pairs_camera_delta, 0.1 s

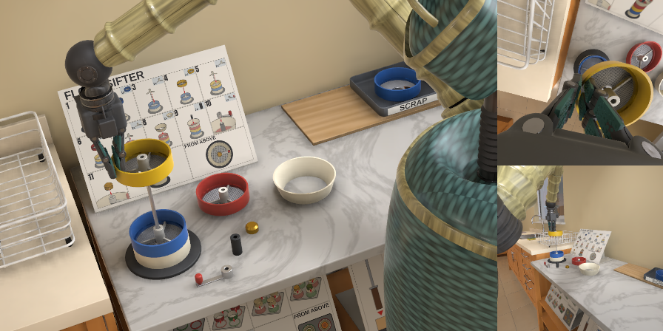R -270 -3 1665, 11 80 59, 92 -30 25, 8. Camera 1208, -11 -81 -58

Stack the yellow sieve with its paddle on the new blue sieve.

position x=+1 y=+10 z=+8 rotation rx=+0.0 ry=+0.1 rz=-0.1 grip=-8
